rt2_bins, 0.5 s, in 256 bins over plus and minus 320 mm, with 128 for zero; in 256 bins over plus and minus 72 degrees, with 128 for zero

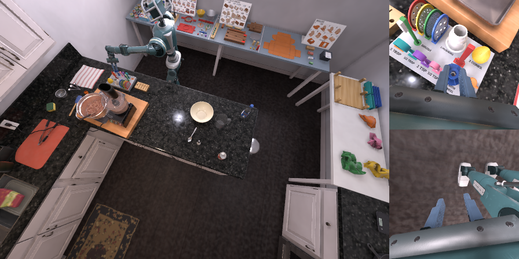R 3 -334 478, -8 26 -96, -21 94 28, 40. L 572 379 1032, -14 63 -77, 98 21 0, 21. Base. Camera -513 1388 2273, 3 -33 -94, -99 -16 2

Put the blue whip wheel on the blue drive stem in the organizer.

0 128 128 128 128 128 128 161 128 128 126 128 128 128 228 128 128 128
